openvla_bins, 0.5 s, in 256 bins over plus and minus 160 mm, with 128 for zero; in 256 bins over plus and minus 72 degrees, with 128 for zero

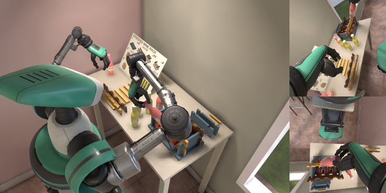R 7 28 1045, 63 60 49, -77 51 38, 14, tips 18 36 124, 23 67 125, 3 62 122, -10 40 66, -21 39 60. L -246 -165 1270, 0 71 70, -98 -13 12, 26, tips 15 -27 124, 24 -67 125, 6 -67 125, -10 -40 66, -21 -39 59. Base. Camera 1093, 1 -71 -70

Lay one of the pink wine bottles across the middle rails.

199 181 140 128 136 62 0 128 128 128 128 128 128 128 128 128 128 128 128 128 128 128 128 128 128 128 128 128 69 128 128 128 128 128 128 128 128 128 128 128 128 128 128 128 128 128 128
